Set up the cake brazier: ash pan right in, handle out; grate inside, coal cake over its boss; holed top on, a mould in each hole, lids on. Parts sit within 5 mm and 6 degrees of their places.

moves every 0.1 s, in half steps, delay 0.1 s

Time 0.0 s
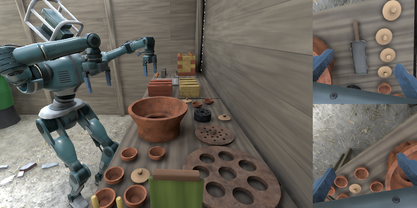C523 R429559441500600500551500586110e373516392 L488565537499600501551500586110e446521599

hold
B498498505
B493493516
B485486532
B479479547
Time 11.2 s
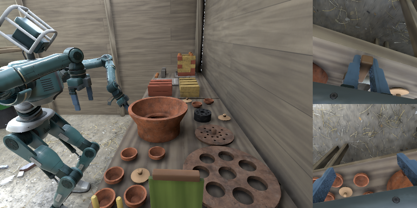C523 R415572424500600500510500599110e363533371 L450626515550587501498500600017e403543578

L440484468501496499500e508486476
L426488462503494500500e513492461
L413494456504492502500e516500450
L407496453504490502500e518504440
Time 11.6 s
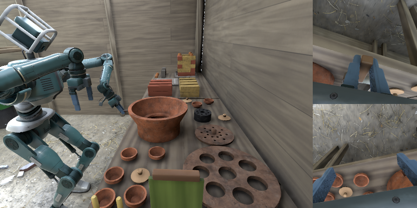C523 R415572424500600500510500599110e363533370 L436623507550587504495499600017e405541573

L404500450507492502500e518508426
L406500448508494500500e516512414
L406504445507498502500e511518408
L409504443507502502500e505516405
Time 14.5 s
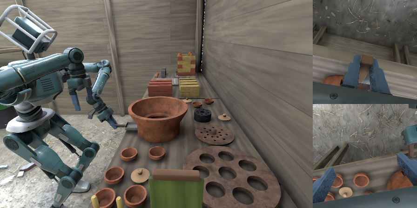C523 R415572424500600500510500599110e363533371 L436628466550586495510500600017e409548537

L564502493
L544500495
L519500496
hold
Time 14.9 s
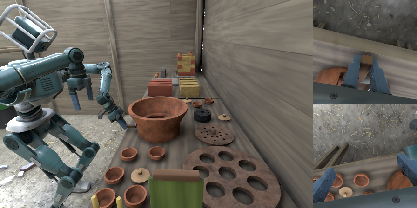C523 R415572424500600500510500599110e363533371 L449629465550586495510500600017e409551536

L500498500
hold
L506498500
L516498496
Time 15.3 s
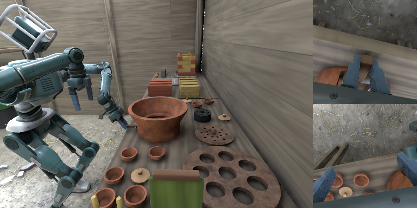C523 R415572424500600500510500599110e363533371 L450629465551586495510500600017e408551536

L524500494
L530500494e498500486
L531500496
L530498497
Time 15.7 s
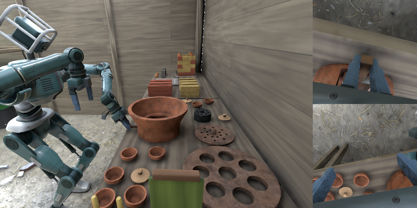C523 R415572424500600500510500599110e363533370 L455629464551586495510500600017e408552534

L520498498
L510500499
L501502499500500500517
L500502500
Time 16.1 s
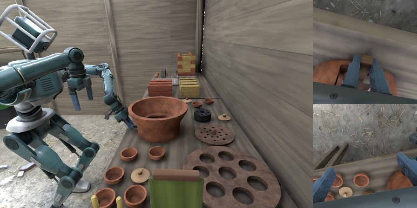C523 R415572424500600500510500599110e363533371 L459629464551586495510500600017e408553532

L500502500
hold
L496496501
L489486502
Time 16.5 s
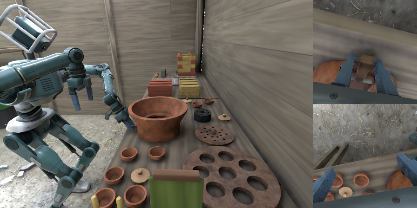C523 R415572424500600500510500599110e363533371 L459629464551586495510500600034e408553532

L479470503
L465454503
L459440511
L461436523500500503500e503450535
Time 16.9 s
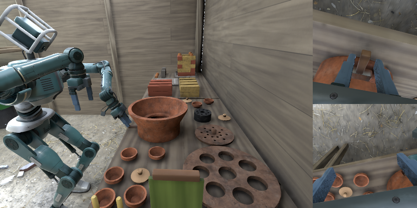C523 R415572424500600500510500599110e363533371 L453622464551586495510500600034e408549535

L470436541501500507500e501446548
L479438563502500511500e499452566
L484442577502500511500e495460580
L488446584501500513500e490462586
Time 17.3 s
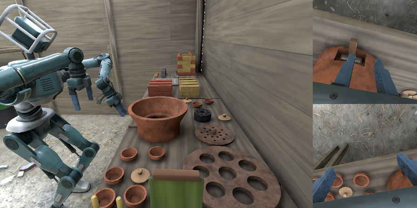C523 R415572424500600500510500599110e363533371 L447608475546589495510500600034e409538546

L491448585501500513500
L492448586502500511500
L492448586502500511500
L491448587502500514500
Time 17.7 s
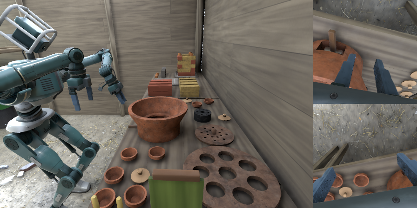C523 R415572424500600500510500599110e363533370 L444596493539592496510500599034e405531564

L490448586502500514500
L491448585502500511500e465480568
L493452578502500511500e465480557
L495460565501498510500
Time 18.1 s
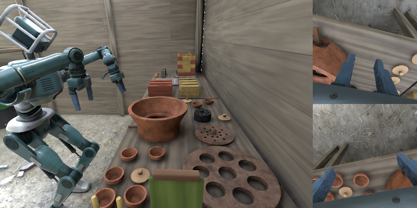C523 R415572424500600500510500599110e363533370 L442585511530595497510500599034e398527581

L496474542
L498488518501500501500
hold
L500502500501500501500
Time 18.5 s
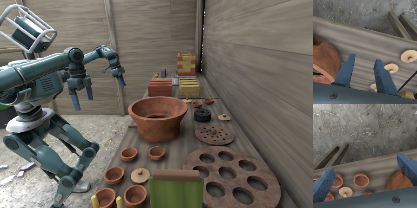C523 R415572424500600500510500599110e363533371 L441580519527596497510500599034e393526588

hold
B502500500
B509499500
B519498500
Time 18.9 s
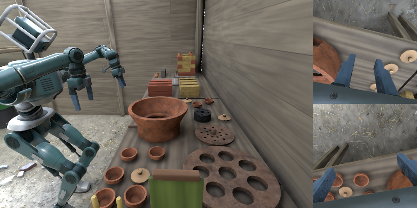C523 R415572424500600500510500599110e363533370 L442580519526596497510500600034e394526588

B529496500
B538495500
B546494500
B553493500
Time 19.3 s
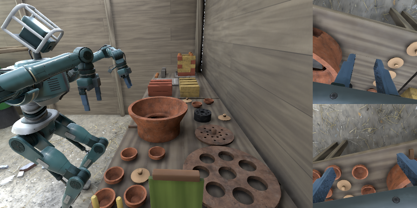C523 R428572420500600500510500599110e374533368 L455580516526596497510500600034e405526585

B558492500
B563492501
B566492501
B568491500
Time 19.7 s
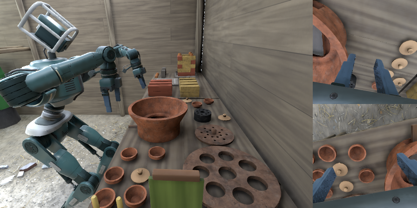C523 R454572415500600500510500599110e399533362 L480580510526596498510500600034e429526579

B568491500
B567491500
B564492500
B560492500
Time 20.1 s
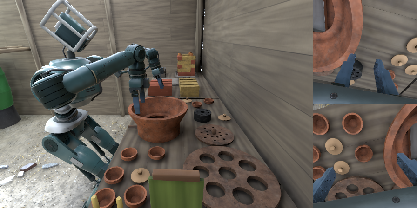C523 R483572408500600500510500599110e428533355 L510580503526597498510500600034e458526573

L500498500 B555493500
B548494500
B541495500
B532496500
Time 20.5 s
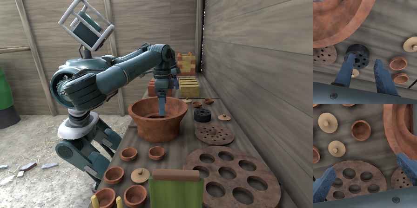C523 R506572403500600500510500599110e452533350 L532580498526597498510500600034e482526567

B522497500
B513498500
hold
hold
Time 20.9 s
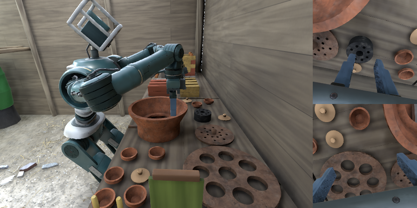C523 R514572401500600500510500599110e462533348 L541580496526597498510500600034e493526565

hold
hold
hold
R517516489500502500500 L506508489500486506500
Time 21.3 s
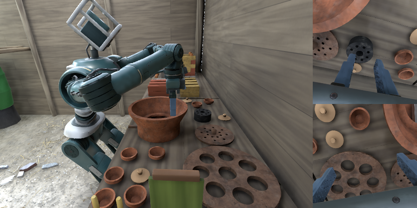C523 R514572401500600500510500599110e462533348 L540580496526596498510500600034e493526565

R536532475500506497460 L512516481501470510512
R555548463500508497460 L517522474501466513500
R565556456500510497460 L515520475498466513500
R570562455499512496460 L514520476497464511500
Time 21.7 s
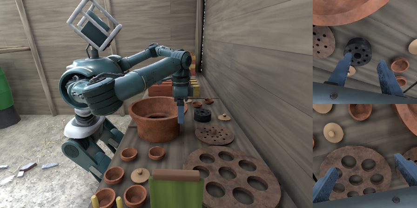C523 R523579395501600500515500599097e463536348 L543583492519598502490500599046e497526558

R573564452497512494460 L515520475497464511500
R574562451499512496460 L514520474497466511500
R574562451499512496460 L514518474497466511500
R574564451497512494460 L514518474494466511500e514508462
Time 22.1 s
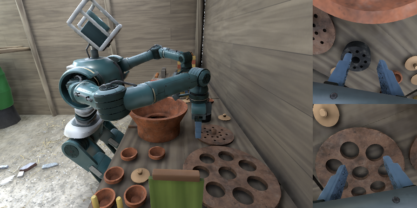C523 R538593385503600499524500597061e468542350 L546588486510599504464500593046e501528549

R573564452497510494468 L515518472494466511500e511508465
R573562452499510496500 L515520472494466508500
R571562453499512496500 L515520472494466508500
R560558461497510494500 L515518472493466510500
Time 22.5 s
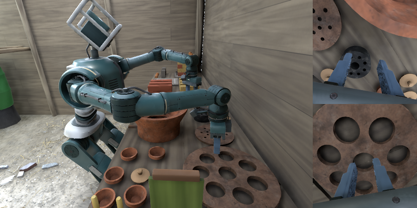C523 R554607374506600498531500595025e476547357 L549592481501600501441500581046e504531541

R545548472497506494500 L515518472491466508500
R526526484 L515518472490466507500
R509508495 L515518472490466507500
L517518471490466507500
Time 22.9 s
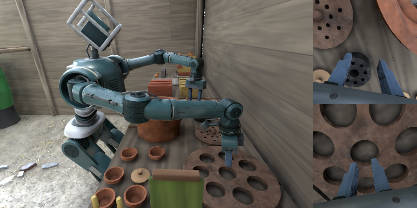C523 R562616369508600497535500594024e482553365 L553596474495600494422500563046e506535535

L517520471490466507500
L517518471490466507500
L518518470488466505500e502514482
L518518470487464504500e503510483
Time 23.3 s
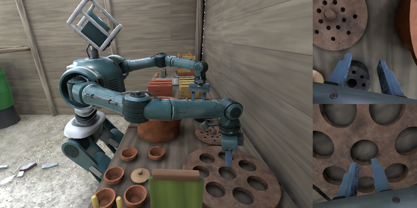C523 R562616369508600497535500594024e482553365 L556600468493599485409500541046e508540530

L520518471489464502500
L520518471489466502500
L520518471487466501500
L520518471487466501500
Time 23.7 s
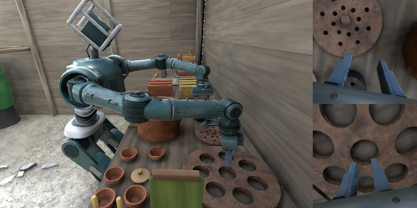C523 R562616369508600497535500594024e482553365 L561604462496597475401500515046e508543527

L520516471487466501500
L520518471489466500500
L521518473487466498500
L521518473487466498500
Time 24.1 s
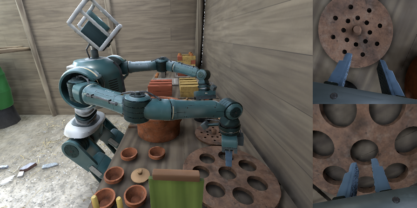C523 R562616369508600497535500594024e482553365 L565608455503594467401500489046e508546525

L521520473487466498500
L522524471489466497500
L522524471490468495500e499506484
L515516481494480497500
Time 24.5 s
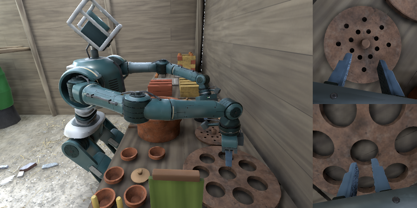C523 R562616370508600497535500594024e482553365 L570613449515591461407499464046e508550523

hold
L500500500499500499500
hold
hold
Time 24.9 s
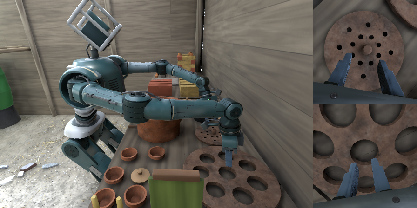C523 R562616370508600497535500594024e482553365 L571614448518590460409500459046e508550521

L500520489
L504542477
L507554472501502501500
L509552475
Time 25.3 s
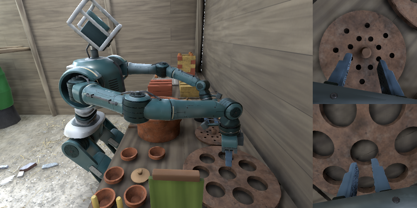C523 R562616370508600497535500594024e482553365 L572620445518590460409500459046e508553518

L508546479
L506536483501500499460
L505520490501500499460
L503508497500500500460
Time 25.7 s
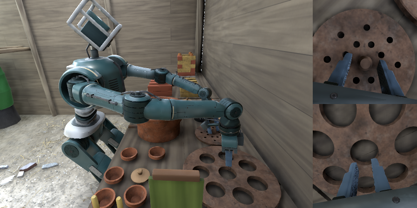C523 R562616370508600497535500594024e482553365 L573629440517590461408500460042e506561507

L500502500499498499462
L500500500
L500500500500500500500
L500498500
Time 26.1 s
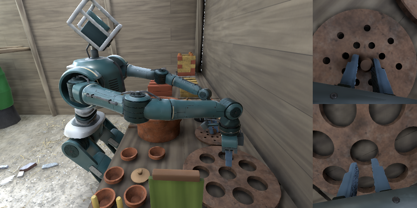C523 R562616370508600497535500594024e482553365 L573629440518590460409500459023e505562507

L500488500
L500472500
L500446500500502500500
L499424501499506499500
